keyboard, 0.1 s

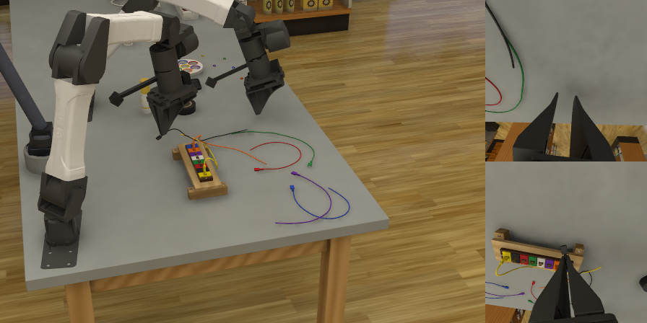R -184 858 1542, 14 99 2, -62 7 78, 4. L 38 927 1781, 33 94 -4, 6 2 100, 24. Camera 960, 0 52 85, 100 0 0

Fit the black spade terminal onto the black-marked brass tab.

R> d12 r5 s13 i2 e3 l3 x2
